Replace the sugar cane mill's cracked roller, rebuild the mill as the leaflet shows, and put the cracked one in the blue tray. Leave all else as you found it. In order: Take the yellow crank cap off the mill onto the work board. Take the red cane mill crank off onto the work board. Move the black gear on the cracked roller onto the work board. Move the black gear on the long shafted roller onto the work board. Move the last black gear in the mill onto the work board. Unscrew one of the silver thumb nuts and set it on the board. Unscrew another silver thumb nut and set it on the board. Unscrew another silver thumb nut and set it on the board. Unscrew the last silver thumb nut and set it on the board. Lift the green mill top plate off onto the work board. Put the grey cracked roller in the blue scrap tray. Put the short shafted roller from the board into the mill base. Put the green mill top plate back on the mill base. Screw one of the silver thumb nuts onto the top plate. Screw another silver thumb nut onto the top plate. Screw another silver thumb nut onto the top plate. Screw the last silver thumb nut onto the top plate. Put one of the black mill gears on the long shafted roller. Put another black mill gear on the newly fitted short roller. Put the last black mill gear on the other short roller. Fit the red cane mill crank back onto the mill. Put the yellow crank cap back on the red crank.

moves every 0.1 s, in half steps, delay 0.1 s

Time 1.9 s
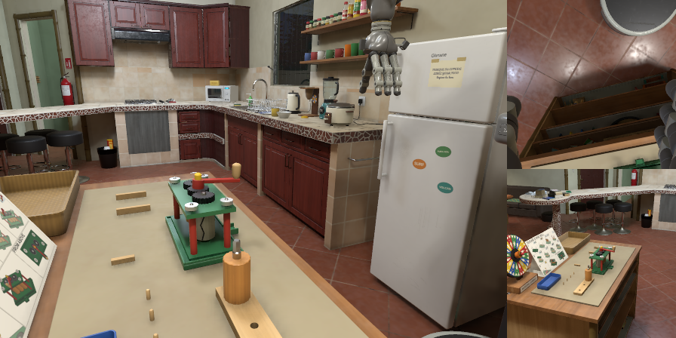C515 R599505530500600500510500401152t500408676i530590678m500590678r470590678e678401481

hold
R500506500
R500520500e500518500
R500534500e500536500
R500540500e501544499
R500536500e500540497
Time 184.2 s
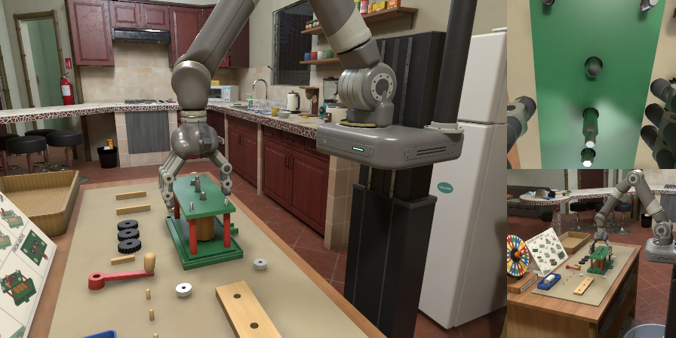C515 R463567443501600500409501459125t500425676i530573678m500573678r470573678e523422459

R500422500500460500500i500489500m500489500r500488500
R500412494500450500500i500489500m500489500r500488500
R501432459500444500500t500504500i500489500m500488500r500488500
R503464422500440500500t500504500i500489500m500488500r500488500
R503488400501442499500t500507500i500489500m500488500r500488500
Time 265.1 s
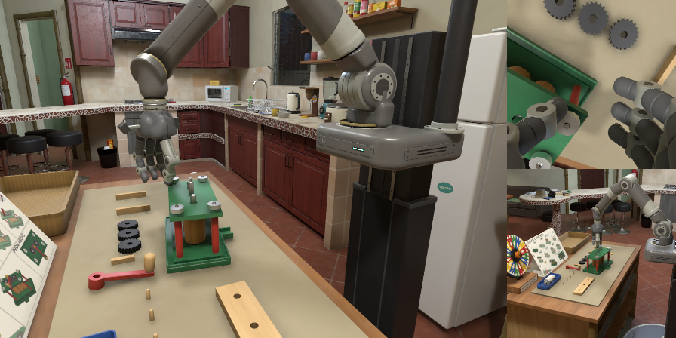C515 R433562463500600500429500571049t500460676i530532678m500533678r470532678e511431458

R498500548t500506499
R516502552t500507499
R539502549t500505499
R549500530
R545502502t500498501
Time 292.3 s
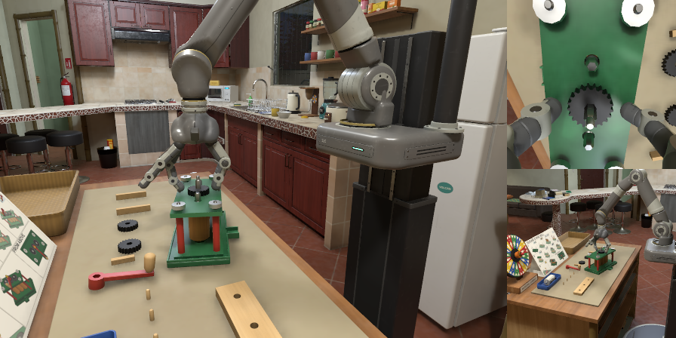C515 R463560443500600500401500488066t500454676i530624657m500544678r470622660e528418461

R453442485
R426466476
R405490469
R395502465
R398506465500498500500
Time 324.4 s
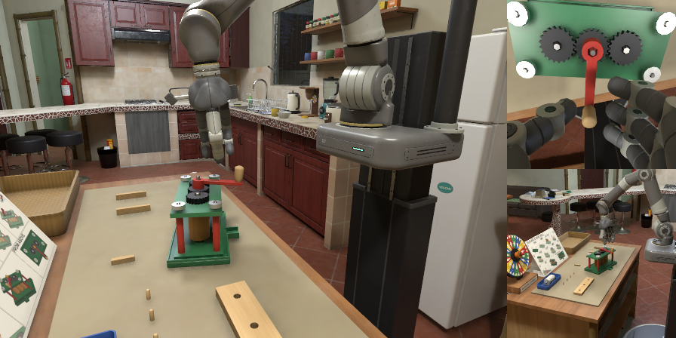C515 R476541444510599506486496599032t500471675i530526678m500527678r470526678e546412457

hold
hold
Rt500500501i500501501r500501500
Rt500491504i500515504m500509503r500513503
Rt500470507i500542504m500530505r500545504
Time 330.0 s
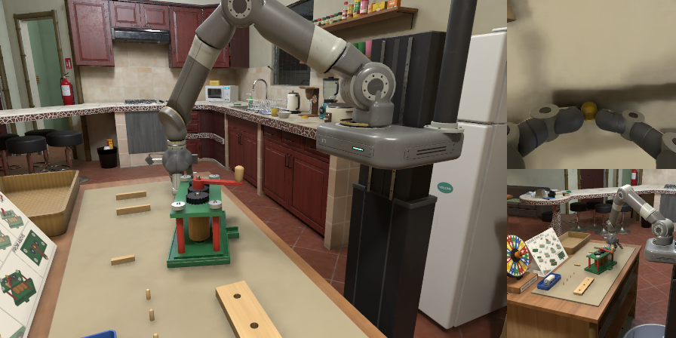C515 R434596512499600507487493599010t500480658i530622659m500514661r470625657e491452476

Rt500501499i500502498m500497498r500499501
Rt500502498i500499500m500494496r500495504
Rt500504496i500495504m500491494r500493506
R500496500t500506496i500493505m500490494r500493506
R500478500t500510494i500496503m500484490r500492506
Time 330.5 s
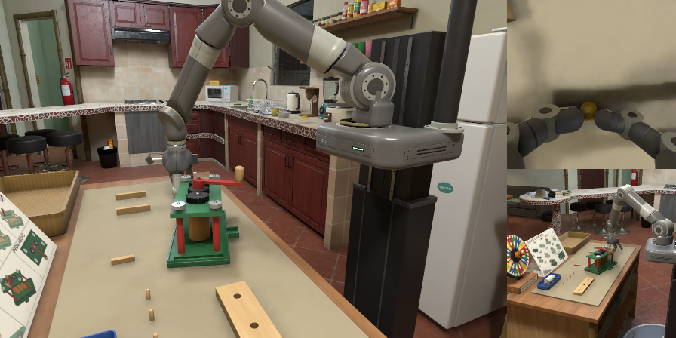C515 R434596512499600507487493599010t500480658i530616664m500513660r470620661e491452476

R500452497t500513492i500497502m500480487r500492506
R501424496i500499501r500492506
R501404496t500515492i500499500m500479487r500492505
R501394496499500499500r500492505
R501394496r500492505
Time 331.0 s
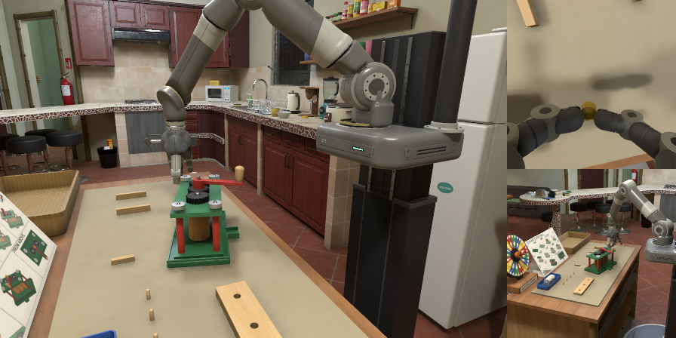C515 R434578511499600507487493599009t500480659i530607671m500513660r470608670e498442474

R501394493t500515491i500503498r500492504
R505396486499500499500
R515410462e555454489
R526428439i500504498r500495502
R534456416497500497500
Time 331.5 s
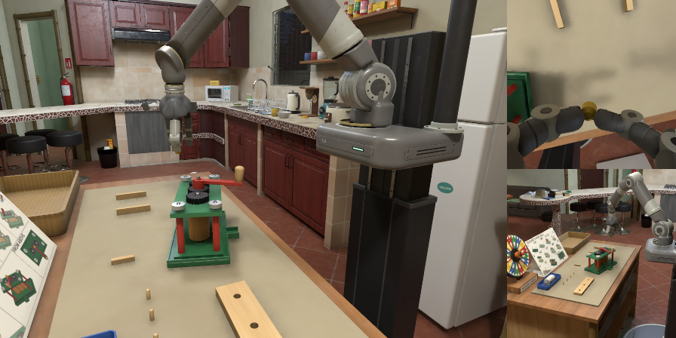C515 R437551505498600505487494599009t500480659i530605672m500513660r470599674e512428471

R539480405
R542496402
R544498400i500498501
R544498400499498499500
R542498402i500497502
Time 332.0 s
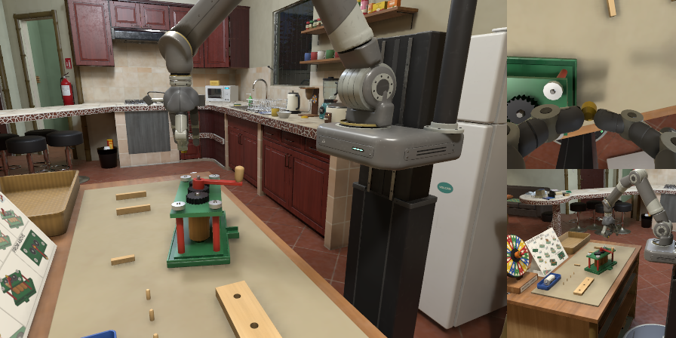C515 R448547479499600504487495599009t500480659i530606671m500513660r470595676e526420463

R541498403499500499500i500497502
R542496402
R542496405t500515490i500499500
R538498412497500500500
R530500432
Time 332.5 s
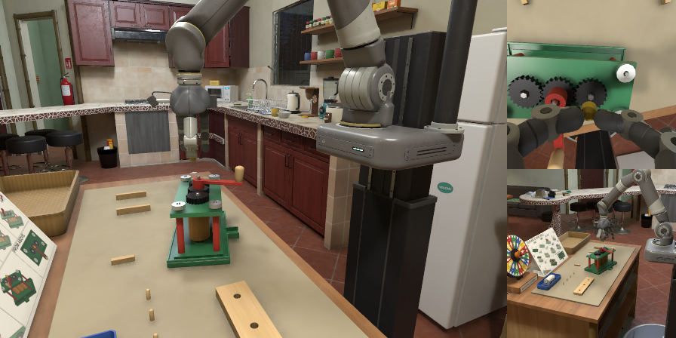C515 R459546452499600504487496599009t500480659i530603673m500513660r470595676e537416456

R519498454i500497501m500479488
R511498477i500496502
R504500493499500499500i500495502
Ri500495502
hold
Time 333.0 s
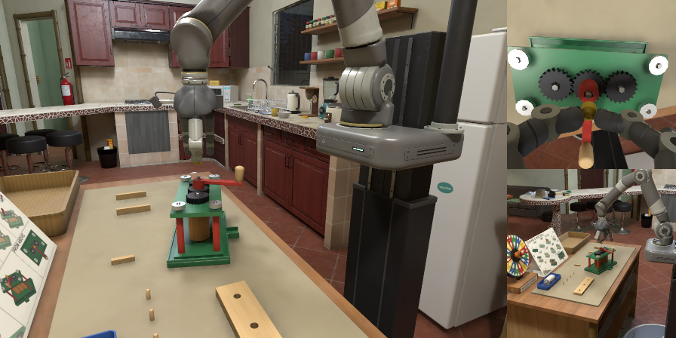C515 R463546444499600503487497599009t500480659i530599675m500513661r470595676e540415454

R499504501i500497501
R499518501
R500534500
R500536500
R500530500
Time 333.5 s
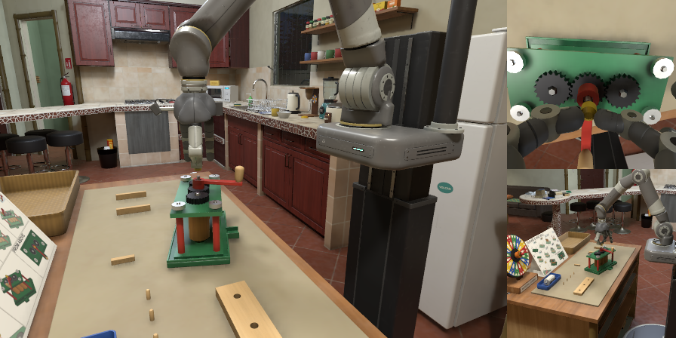C515 R463551444500600503487497599009t500480659i530595676m500513661r470595676e538416453

R500522500
R499518501
R499516501
R500514500
R500516500
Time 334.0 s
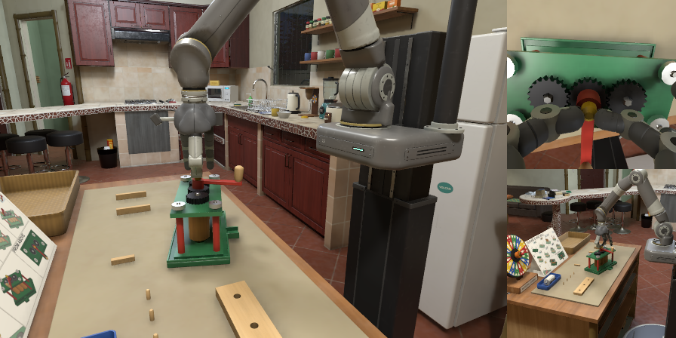C515 R463555444499600502487497599009t500480659i530595676m500513661r470595676e534418451

R500520500
hold
Rt500514493m500478487
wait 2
R501510501
R501504501
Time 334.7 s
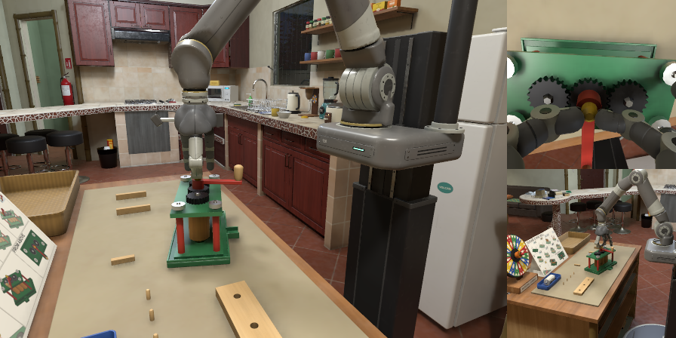C515 R463556444499600502487498599010t500480658i530595676m500514660r470595676e534418451

R500498500
R500494500
R500494500
R499494501
hold
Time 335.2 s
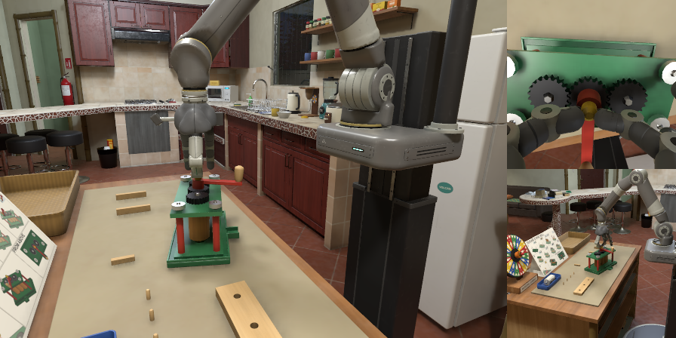C515 R463555444500600503487497599009t500480659i530595676m500513661r470595676e534418451

hold
R500500500
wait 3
Rt500512493m500481488
R500498500t500505497m500492495
R500496500t500499500m500501500
Rt500498500m500502500
Rt500496500m500504500
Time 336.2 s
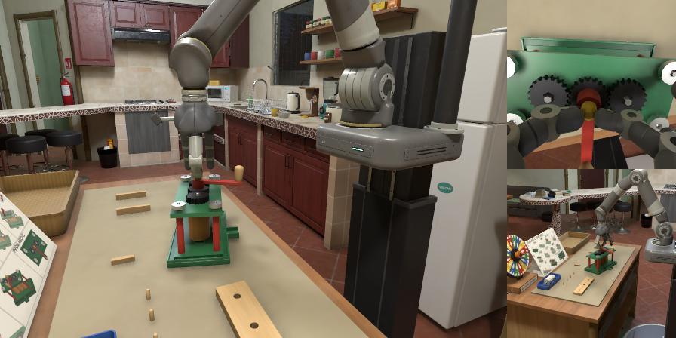C515 R463555444500600503487497599010t500480659i530595676m500513661r470595676e535418451

Rt500494500i500505498m500508500r500505497
Rt500488500i500517491m500514499r500516491
Rt500492499i500520489r500517491
Rt500495499i500519488m500507499r500521487
Rt500499499i500515489r500515489
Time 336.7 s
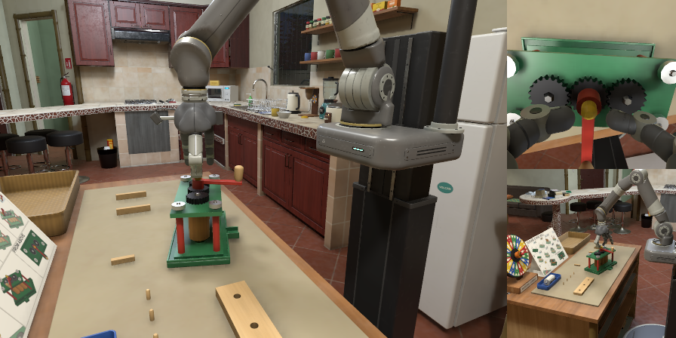C515 R463555444500600503487497599033t500470659i530611667m500526661r470610668e535418451

Ri500510492r500511491
Rr500506495
Ri500503497
Rr500502499
R500498500
R500482500
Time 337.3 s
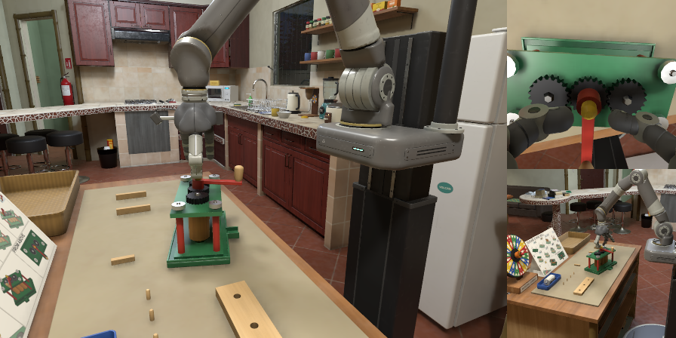C515 R463555444500600503487497599034t500470658i530624658m500527660r470625657e535418451

R500460500t500498500m500503500
R504446501t500492503m500511505r500502498
R510438501t500488509m500513509r500502498
R521430501t500490508
R533422501
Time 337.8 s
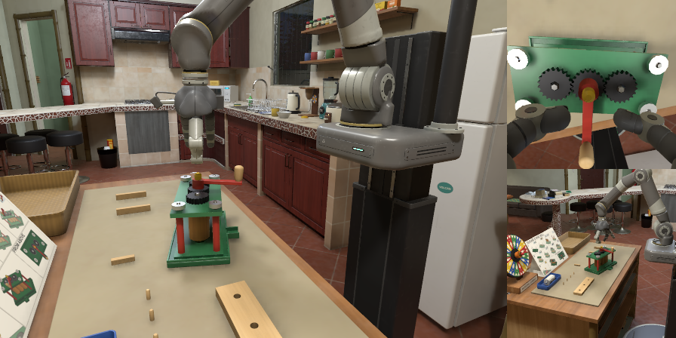C515 R464544444499600502487497599048t500464661i530624657m500536665r470623659e541414455

R533432501
R524450501r500503497
R511474500
hold
Rt500499500
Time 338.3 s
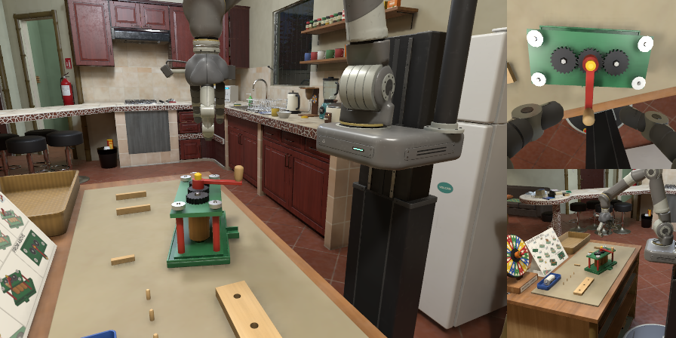C515 R471528444499600502487497599060t500458667i530624657m500541669r470623659e554409464

hold
hold
hold
hold
hold
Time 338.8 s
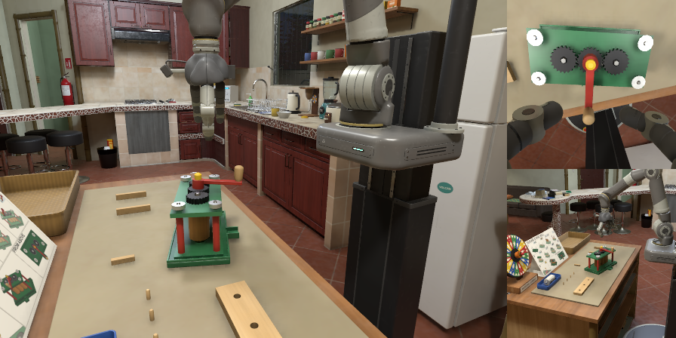C515 R471528444500600503487497599060t500457667i530624657m500541669r470622659e553409463

hold
hold
hold
hold
hold
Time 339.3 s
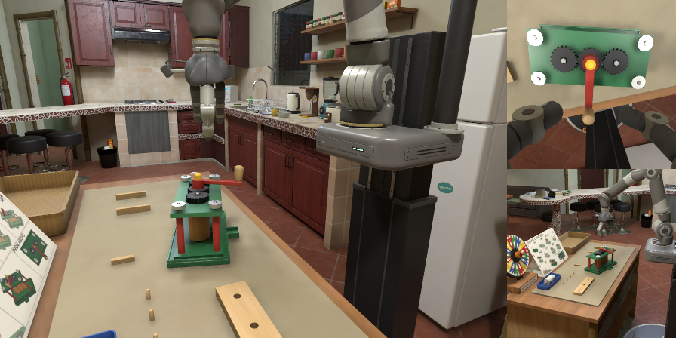C515 R471528444500600503487497599060t500457667i530624657m500541669r470622659e553409463

done
